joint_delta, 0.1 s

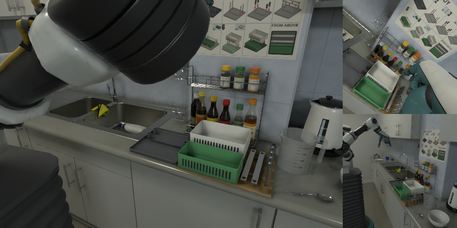R joints 44 115 116 112 -84 28, 311 -441 1381, 4 1 -100, 100 -8 4, 72, tips 15 -12 123, 16 106 124, 6 43 74, -10 40 67, -21 39 60. Torso joints 379. Base. Camera -233 -574 1376, 88 29 -38, 31 -95 -1

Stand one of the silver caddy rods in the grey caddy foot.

R502448473420478533499t500500500i500500500m500500500r500501499l500500500 B500500500
